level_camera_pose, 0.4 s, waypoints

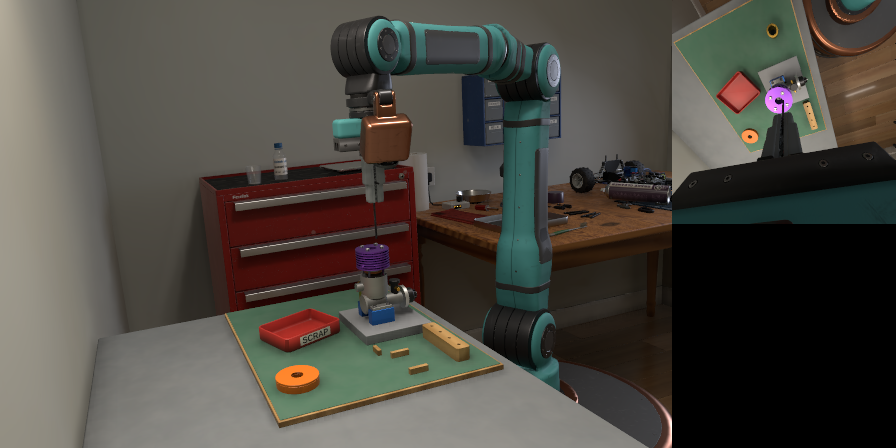R 50 141 888, 0 100 0, 98 0 20, 2. Camera 372, -2 20 98, 100 8 0
R513535472500600500598500520002

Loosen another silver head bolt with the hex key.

R511535473500600500568500426000
